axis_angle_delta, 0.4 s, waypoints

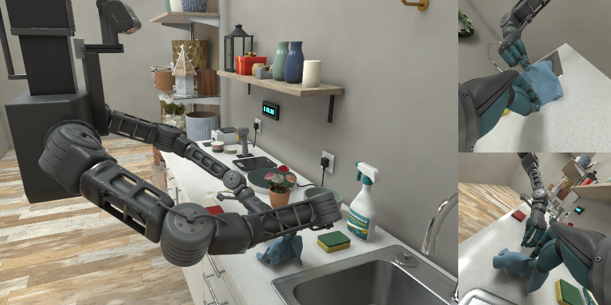R 590 -296 1018, 0 24 -97, 2 97 24, 0, tips 14 33 125, 17 48 125, 7 45 63, -10 43 56. L 574 -193 955, 13 -37 -92, -29 87 -39, 0, tips 14 -43 124, 22 -52 126, 4 -51 125, -13 -51 122. Base. Camera 134 -1006 1571, 34 88 -33, 93 -36 0

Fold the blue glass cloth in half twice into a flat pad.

right position: 0.0 0.0 0.0; thumb: 0.3 2.1 -0.7; index: 0.4 -1.8 -0.8; middle: 0.0 0.0 0.0; ring: 0.0 -0.1 0.1
left position: 0.1 -4.5 -2.6; rotation: 0.99 0.10 0.03 0.7; thumb: 0.1 -0.4 -0.2; index: 0.0 0.3 -0.1; middle: 0.0 0.1 -0.1; ring: 0.0 0.0 0.0
base: 0.0 0.0 0.0
